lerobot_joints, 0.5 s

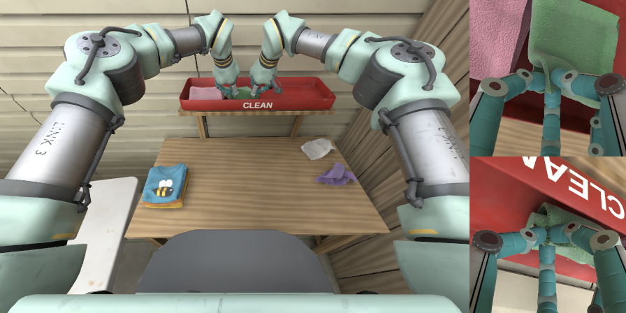R joints 106 14 -101 58 -110 80 111, 730 -88 398, 46 11 -88, -5 99 11, 3, tips 0 -9 143, 9 4 142, -9 4 143. L joints 108 4 -107 50 -102 76 -7, 731 16 400, 47 -12 -88, 73 -50 46, 6, tips 0 12 144, 5 -6 142, -13 -1 143. Torso joints 427. Base. Head 0 48. Camera 107 0 700, 66 0 -75, 0 -100 0
{"right_j1.pos": 106.2, "right_j2.pos": 14.5, "right_j3.pos": -100.8, "right_j4.pos": 57.6, "right_j5.pos": -110.4, "right_j6.pos": 80.0, "right_j7.pos": 110.7, "right_grip.pos": 2, "right_thumb_x.pos": 0.0, "right_thumb_y.pos": -9.4, "right_thumb_z.pos": 142.5, "right_index_x.pos": 9.3, "right_index_y.pos": 3.6, "right_index_z.pos": 142.2, "right_middle_x.pos": -8.8, "right_middle_y.pos": 4.1, "right_middle_z.pos": 143.2, "left_j1.pos": 108.2, "left_j2.pos": 4.2, "left_j3.pos": -107.2, "left_j4.pos": 49.9, "left_j5.pos": -102.3, "left_j6.pos": 76.3, "left_j7.pos": -7.1, "left_grip.pos": 4, "left_thumb_x.pos": 0.0, "left_thumb_y.pos": 12.4, "left_thumb_z.pos": 143.8, "left_index_x.pos": 4.6, "left_index_y.pos": -5.9, "left_index_z.pos": 142.2, "left_middle_x.pos": -12.7, "left_middle_y.pos": -0.9, "left_middle_z.pos": 143.4, "t1.pos": 426.8, "forward.pos": 0.0, "left.pos": 0.0, "turn_left.pos": 0.0, "pan.pos": 0.0, "tilt.pos": 48.0}

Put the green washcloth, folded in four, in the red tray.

{"right_j1.pos": 106.4, "right_j2.pos": 13.8, "right_j3.pos": -100.9, "right_j4.pos": 55.6, "right_j5.pos": -108.6, "right_j6.pos": 82.5, "right_j7.pos": 107.9, "right_grip.pos": 3, "right_thumb_x.pos": 0.0, "right_thumb_y.pos": -16.9, "right_thumb_z.pos": 145.2, "right_index_x.pos": 12.6, "right_index_y.pos": 7.7, "right_index_z.pos": 144.7, "right_middle_x.pos": -13.3, "right_middle_y.pos": 7.3, "right_middle_z.pos": 144.8, "left_j1.pos": 108.3, "left_j2.pos": 3.7, "left_j3.pos": -107.2, "left_j4.pos": 48.3, "left_j5.pos": -100.9, "left_j6.pos": 78.7, "left_j7.pos": -9.5, "left_grip.pos": 4, "left_thumb_x.pos": 0.0, "left_thumb_y.pos": 17.0, "left_thumb_z.pos": 145.3, "left_index_x.pos": 12.9, "left_index_y.pos": -8.1, "left_index_z.pos": 144.6, "left_middle_x.pos": -13.2, "left_middle_y.pos": -7.1, "left_middle_z.pos": 144.9, "t1.pos": 426.8, "forward.pos": 0.0, "left.pos": 0.2, "turn_left.pos": 0.0, "pan.pos": 0.0, "tilt.pos": 48.0}
